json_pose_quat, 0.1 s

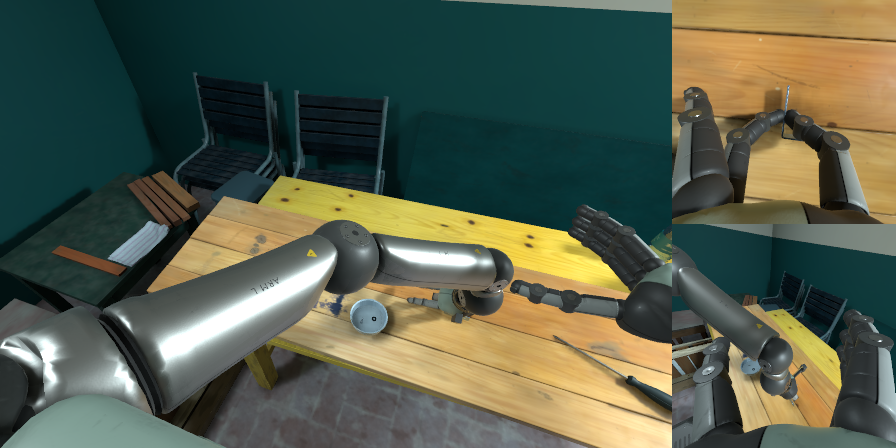R 483 -179 407, 56 81 -15, 82 -53 21, 126, tips 0 -75 145, 23 74 147, 0 74 147, -23 74 147. L 621 -114 25, 45 8 -89, 2 -100 -8, 0, tips 0 9 144, 23 -90 139, 0 -6 146, -23 -90 139. Camera 131 23 737, 67 23 -71, 32 -95 0
{"right": {"position": [0.483, -0.179, 0.407], "rotation": [0.239, -0.631, -0.423, -0.605], "gripper": 0.126, "thumb": [0.000, -0.075, 0.145], "index": [0.023, 0.074, 0.147], "middle": [0.000, 0.074, 0.147], "ring": [-0.023, 0.074, 0.147]}, "left": {"position": [0.621, -0.114, 0.025], "rotation": [0.042, -0.972, 0.001, -0.231], "gripper": 0.000, "thumb": [0.000, 0.009, 0.144], "index": [0.023, -0.090, 0.139], "middle": [0.000, -0.006, 0.146], "ring": [-0.023, -0.090, 0.139]}}

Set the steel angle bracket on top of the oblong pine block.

{"right": {"rotation": [0.238, -0.631, -0.424, -0.605]}, "left": {"position": [0.621, -0.108, 0.043], "thumb": [0.000, 0.001, 0.141], "index": [0.023, -0.089, 0.140], "middle": [0.000, 0.008, 0.140], "ring": [-0.023, -0.087, 0.141]}}
